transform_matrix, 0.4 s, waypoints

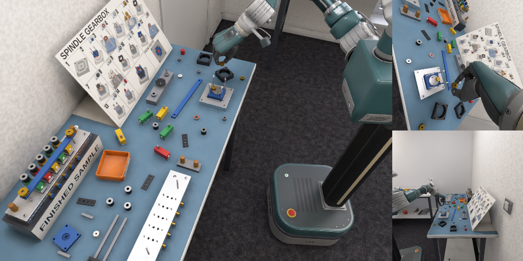R 536 -114 166, 8 -21 -98, 92 40 -1, 3, tips 15 34 124, 16 61 125, 7 44 67, -10 41 59, -22 40 54. Base. Camera 579 790 915, 3 -61 -79, -100 -6 0
matrix: -0.393 0.917 0.076 0.536 0.893 0.400 -0.208 -0.114 -0.221 -0.014 -0.975 0.166; gripper: 0.003; thumb: 0.015 0.034 0.124; index: 0.016 0.061 0.125; middle: 0.007 0.044 0.067; ring: -0.010 0.041 0.059; little: -0.022 0.040 0.054
base: 0.000 0.000 0.000

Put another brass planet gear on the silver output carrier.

matrix: -0.576 0.809 0.117 0.543 0.790 0.588 -0.176 -0.076 -0.212 -0.009 -0.977 0.124; gripper: 0.000; thumb: 0.016 0.041 0.122; index: 0.017 0.054 0.123; middle: 0.007 0.045 0.066; ring: -0.010 0.042 0.058; little: -0.021 0.041 0.053
